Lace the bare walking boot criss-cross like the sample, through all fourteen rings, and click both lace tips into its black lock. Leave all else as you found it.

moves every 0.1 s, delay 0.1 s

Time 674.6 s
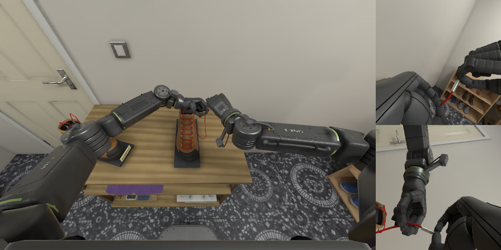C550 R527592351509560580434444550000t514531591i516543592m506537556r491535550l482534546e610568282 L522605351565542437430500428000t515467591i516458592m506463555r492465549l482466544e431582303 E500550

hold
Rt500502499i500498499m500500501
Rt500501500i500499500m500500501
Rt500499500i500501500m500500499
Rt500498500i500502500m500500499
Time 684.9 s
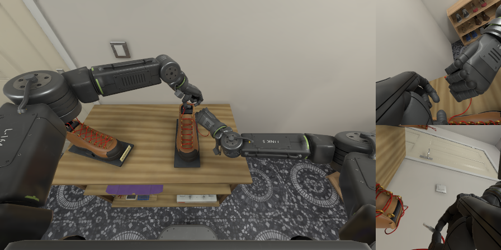C550 R520609355511539591412462527000t515531590i516545592m505537554r492536548l482535544e604575287 L506600357495600497412495453007t514474590i515447592m505464562r492466555l482468550e426548308 E500550

R502502506494503518500 L484506503514483498500
R503502506494503518500 L484506502515483498500
R503502506494503517500 L485506503515482498500e486502494
R503502505494502517500 L484506503515482498500e488507495
R502502506494502517500 L485506504515482498500
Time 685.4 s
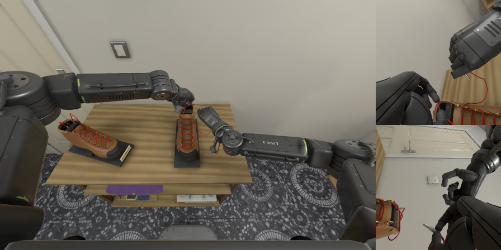C550 R521610358503550587426443536000t515531590i516545592m505537554r492536548l482535544e604579284 L499603360497598518428510432007t514474590i515447592m505464562r492466555l482468550e417547305 E500550

R502503505494503517500e499507497 L485506504515483497500
R502502506494503518500e498507498 L488508503515484496500
R503502506494503518500 L491509502515486494500
R503502506494503517500 L496512501515489490500
R503503505494503517500 L499514500515492487500
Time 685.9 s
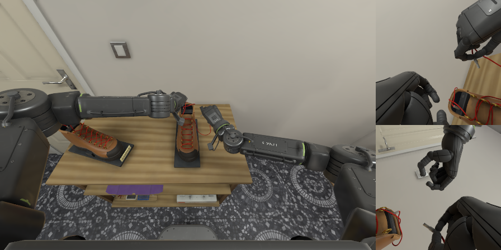C550 R522612361491557581446429544000t515531590i516545592m505537554r492536548l482535544e604583282 L494607362496592539447531421007t514474590i515447592m505464562r492466555l482468550e413555303 E500550

R503504506494503517500 L503516499516495485500
R502505507493503517500t500503499i501495497 L505517498516497484500
R502509509493503516500 L506518498516497483500
R500513510492504515500 L506518499516497483500e503541487
R500519513490505514500 L506519499516497483500
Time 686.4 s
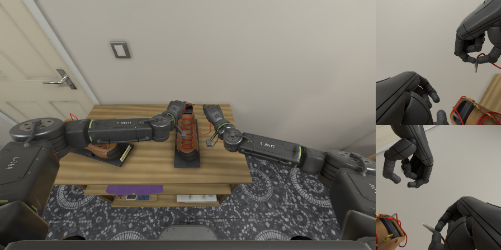C550 R523615364479562576468422554000t515531590i516544592m505537554r492536548l482535544e602587280 L496614363513579559465560428007t514474590i515447592m505464562r492466555l482468550e411573299 E500550

R499522516488505513500e486508508 L507519499516497483500
R498525517487505511500 L507519499516497483500
R498526517488506510500 L507519499516497484500
R497525516489505509500 L507518501515497485500
R495522514490505508500 L507518503513498487500
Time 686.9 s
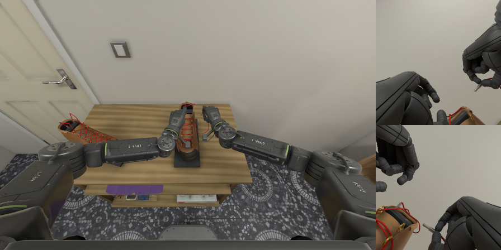C550 R522626372473570566487429570000t515531590i516544592m505537554r492536548l482535544e596592283 L499621364528558577487581443007t514474590i515447592m505464562r492466555l482468550e415591292 E500550

R492517513492504507500 L508516507510499490500
R491513510494503505500 L509515511506499493500e525511503
R490509507 L508513514503499496500
R491505505 L507510515
R492502503499500500500 L505506511
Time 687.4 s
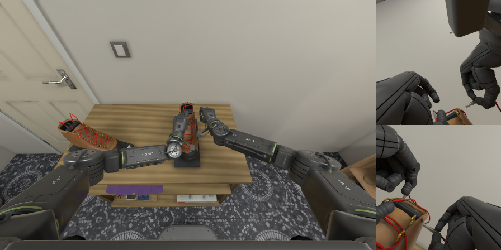C550 R518633377469574560496436577000t515531590i516544592m505537554r492536548l482535544e589595286 L503628369533545583499588453007t514474590i515447592m505464562r492466555l482468550e425599291 E500550

R494501501 L504504507
R496500500
L501500501
hold
hold
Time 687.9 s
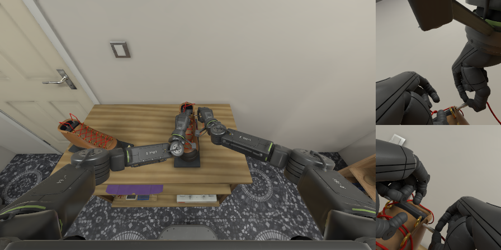C550 R516634378469574559496437577000t515531590i516544592m505537554r492536548l482535544e586596287 L505630372533545583499588453007t514474590i515447592m505464562r492466555l482468550e429599292 E500550

hold
hold
hold
hold
R500498499
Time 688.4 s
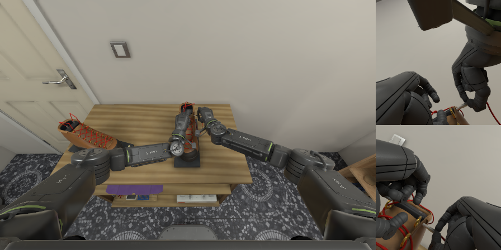C550 R516634378469574559496437577000t515531590i516544592m505537554r492536548l482535544e586596287 L505630372533545583499588453007t514474590i515447592m505464562r492466555l482468550e430599292 E500550

hold
hold
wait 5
R499500497501503501500 L501500500500501500500
R497501496502506502500e493505500 L501501502500502499500
R495501496502508503500 L501503504500503499500
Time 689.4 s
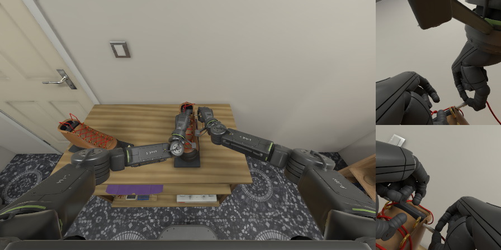C550 R516634378469574560497436577000t515531590i516544592m505537554r492536548l482535544e586596287 L505630372533545583499588453007t514474590i515447592m505464562r492466555l482468550e430599292 E500550

R494501497502508502500 L501504505501503499500
R494501497 L501504506500503499500
R494500498 L501504506500504498500
R495499499 L501503505500504498500
L501504505
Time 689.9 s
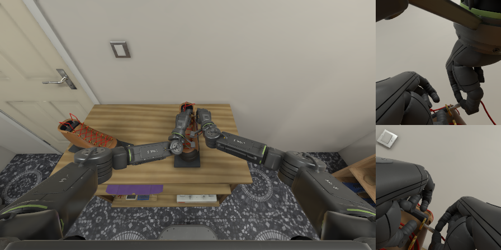C550 R514634377473572564506435576000t515531590i516544592m505537554r492536548l482535544e583599287 L506632375538544581498588453007t514474590i515447592m505464562r492466555l482468550e432599293 E500550

L501502504500502499500
R499499498 L501501502500502499500
R499499498500500501500 L500500501
hold
hold
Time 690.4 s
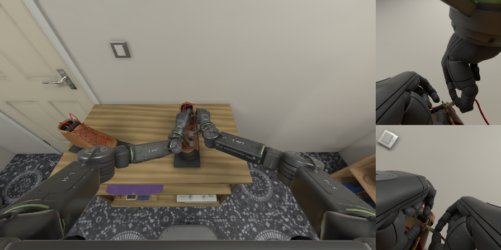C550 R513634377473572564506435576000t515531590i516544592m505537554r492536548l482535544e582599287 L506633377542543580498588453007t514474590i515447592m505464562r492466555l482468550e433599294 E500550

R500499499
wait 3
R498499499
R497499499 L500500499
R495498499500500499500 L500500500500499500500
R494498499
R495498499
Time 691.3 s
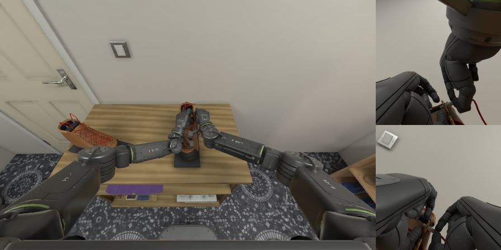C550 R512634377473572564506435576000t515531590i516544592m505537554r492536548l482535544e581599287 L506633377542543580498588453007t514474590i515447592m505464562r492466555l482468550e434599294 E500550

R496499499
hold
hold
hold
hold
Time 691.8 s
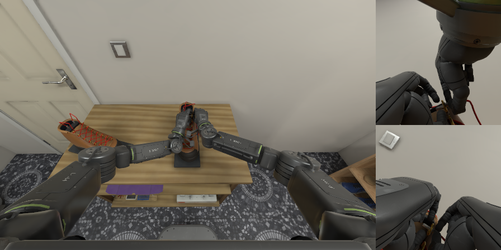C550 R511634377473572564506435576000t515531590i516544592m505537554r492536548l482535544e580599287 L506633377541543580498588453007t514474590i515447592m505464562r492466555l482468550e434599294 E500550

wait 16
Lt500498500i500503500
R499499499 Lt500495500i500505500
Li500505500
Li500505500
Lt500498500i501505500
Lt500498500i501505500
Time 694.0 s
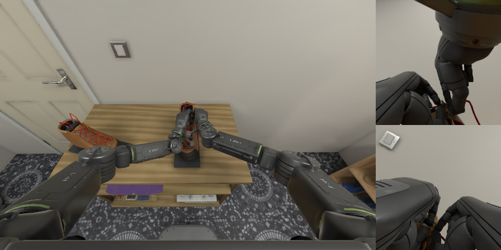C550 R511634377473572564506435576000t515531590i516544592m505537554r492536548l482535544e580599287 L506633377541543580498588453000t514470590i515452592m505464562r492466555l482468550e434599294 E500550

Lt500497500i501505499
Lt500496500
Lt500501500i500501500
Lt500499498i500503498r500500499
Lt501497497i501505497m500500497r500500497l500500498
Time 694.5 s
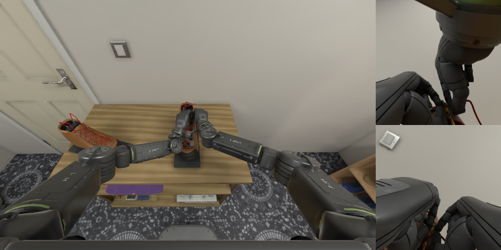C550 R511634377473572564506435576000t515531590i516544592m505537554r492536548l482535544e580599287 L506633377541543580498588453000t514468591i516455592m505464562r492466555l482468550e434599294 E500550

Lt501497498i501504497l501500498
Ll501500498
Lm500500497r500500498l501500498
Rt500503499i501497498 Lr500500498l500500498
Rt500501500i500499500 Lt500496499m500500497r500500498
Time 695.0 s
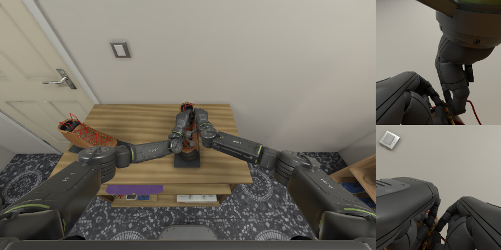C550 R511634377473572564506435576000t514531590i516544591m505537554r492536548l482535544e580599287 L506633377541543580498588453000t515468590i516456592m505464559r492466552l483467547e434599294 E500550

Rt500499500i500501500 Li500505498r500499498l500499499
Lm500499498l500499499
Rt500498500i500502500 Lt501496498l500499499
Rt500495500i499507500m500500502r500500501l500500501 Lr499499499l500499499
Rt500496500i499507500m500500505
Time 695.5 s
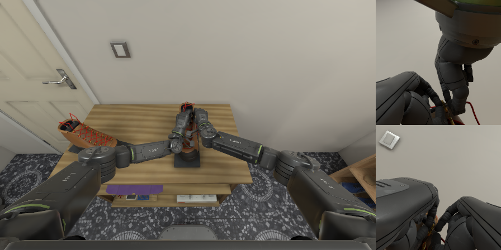C550 R511634377473572564506435576000t514529591i516545592m505537554r492536548l482535544e580599287 L506633377541543580498588453000t514468591i516456592m505463555r492465550l482466545e434599294 E500550

Rt500498500m500500505r500497503l501498503
Rm500500505r500498504l501498503
Rm500500504r500499503l500499502
Ri500501500m500500502r500500502l500500501
Rm500500502r500500502l500500501
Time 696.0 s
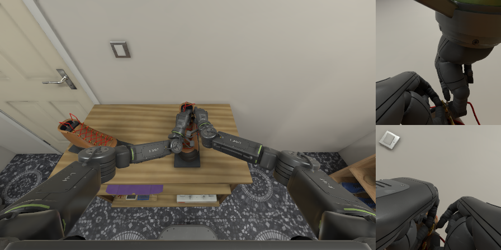C550 R511634377473572564506435576006t514526591i515552592m505537561r492533553l482533547e580599287 L506633377541543580498588453000t514468591i516456592m505463555r491465549l482466545e434599294 E500550

Rl500500501
Rr500500502l500500501
Rl500500501
Rl501500501
Rl501500501
R501497497 L498499498500497501500
R503494495 L495498497500493502500
R506491494497501500500 L492498496500490503500
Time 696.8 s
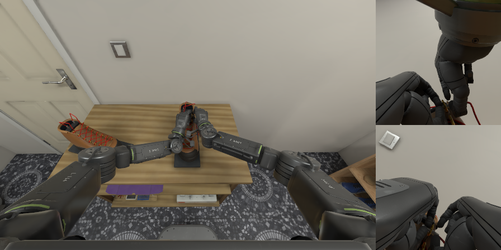C550 R511634377473572564506435576006t514526591i515553592m505537562r492533555l482533550e580599287 L506633377539544581499588453000t514468591i516456592m505463555r491465549l482466545e434599293 E500550

R508489493494501500500 L490497495500489504500
R508487494489500500500 L488497495501490503500
R507487495486500500500 L489497496501493502500
R506489496487500500500 L491498497
R504492497490500500500 L493498497
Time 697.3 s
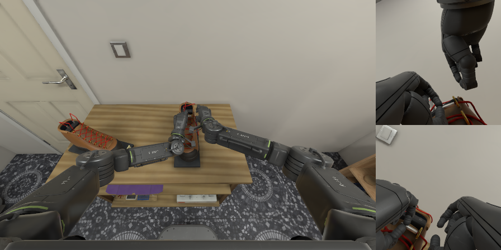C550 R514629374473580554507446584006t514526591i515553592m505537562r492533555l482533550e585595288 L501632376526545586501589454000t514468591i516456592m505463555r491465549l482466545e432601292 E500550

R502495498494500499500 L496498498
hold
hold
hold
R502498497500499501500 L498497498500500499500
R504496495500499502500e506496499 L496496498501501497500
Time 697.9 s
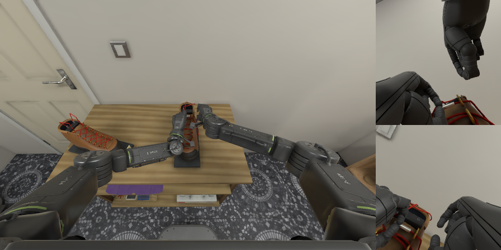C550 R515628374474584548507452587006t514526591i515553592m505537562r492533556l482533550e587591290 L500632375525545586501589454000t514468591i516456592m505463555r491465549l482466545e431601291 E500550

R506495494500500503500e508495498 L494495497501500496500
R507494493500500503500e509496497 L493495496501499496500
R508493493500500503500 L493495495501497498500
R509492492500500504500 L494495494501495501500e498499500
R511491492499500504500 L494495493500492504500
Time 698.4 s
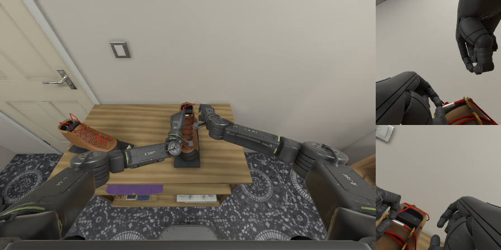C550 R517626372471583548508452587006t514526591i515553592m505537562r492533556l482533550e591590288 L497631375527543587506589455000t514468591i516456592m505463555r491465549l482466545e429601290 E500550

R512489492499499504500 L495495492500490506500
R513486492498499505500 L494494490499488508500e501506494
R513484492497499505500 L493492489498488510500e500510491
R514480492496498505500 L490489488497489512500e496511488
R515477492495497505500 L487486489496490514500e492509488
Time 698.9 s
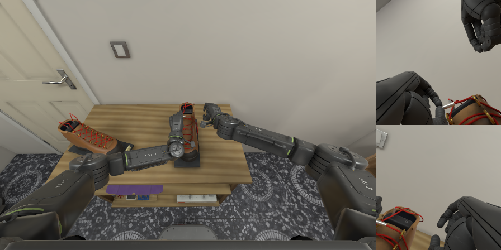C550 R522621368464581546511455589006t514526591i515553592m505537562r492533555l482533550e598587285 L494628371509545589504589455000t514468591i516456592m505463555r491465549l482466545e428603288 E500550

R516474493494497505500 L483481491494494514500e485504489
R515474493493497506500 L480477495491498514500e477497491
R513473494492496506500 L477472500489504514500
R510473494492496507500 L474468503487508513500
R505474494492496507500 L472464505487509512500
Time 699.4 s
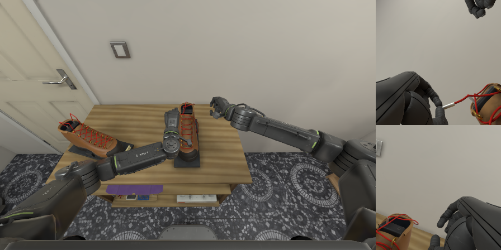C550 R529610365455582536510464593006t514526591i515553592m505537562r492533555l482533550e607577282 L486620369492555583489583445000t514468591i516456592m505463555r491465549l482466545e420603284 E500550

R500476494492496507500 L471460506487509511500
R496477494492496508500 L470455507487507510500e465455508
R493479494492496508500 L469451509487505509500e469451509
R488481494493496509500 L468447510488503508500e474450508
R484482494493496509500 L467445510488502508500e478451506
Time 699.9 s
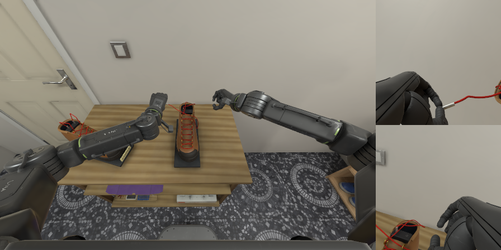C550 R529600363444580523508477597006t514526591i515553592m505537562r492533555l482533550e611569282 L473603372490569572468566432000t514468591i516456592m505463555r491465549l482466545e403585287 E500550

R482483495493497509500 L466445509489501507500e481453503
R482485495493497508500 L466446508490501506500e483455500
R483486495493497508500 L464447506492501504500
R485487495494497507500 L463449504494501503500
R488489496495498506500 L464455501497500502500
